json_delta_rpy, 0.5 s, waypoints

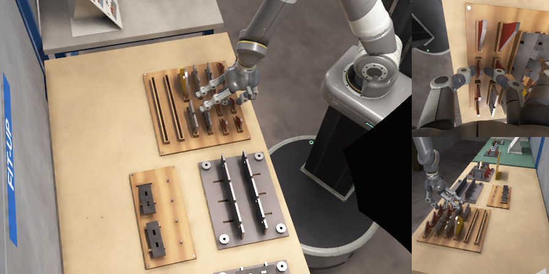R 267 -329 55, 10 -7 -99, 80 -58 12, 15, tips 0 -20 175, 30 124 157, 0 18 178, -30 124 157. Base. Camera 1134 242 1477, -41 -33 -85, -66 75 3

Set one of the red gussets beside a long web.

{"arm": {"position": {"x": 0.0, "y": 0.3, "z": -0.1}, "grip": 0.00, "thumb": {"thumb_x": 0.0, "thumb_y": 7.6, "thumb_z": 0.0}, "index": {"index_x": 0.0, "index_y": -0.3, "index_z": 0.7}, "middle": {"middle_x": 0.0, "middle_y": -8.1, "middle_z": 0.1}, "ring": {"ring_x": 0.0, "ring_y": 0.6, "ring_z": 0.0}}, "base": {"forward": 0.2, "left": 0.0, "turn_left": 0.0}}
